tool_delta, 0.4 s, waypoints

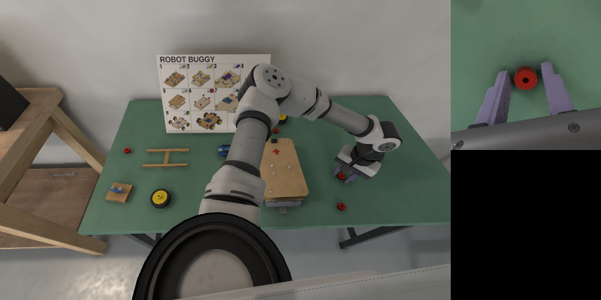R 419 619 329, 0 100 1, -73 0 69, 34. Base. Head -7 54. Camera 634, 0 81 58, 100 0 0

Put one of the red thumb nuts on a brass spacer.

R500500500500500500479 B500500500
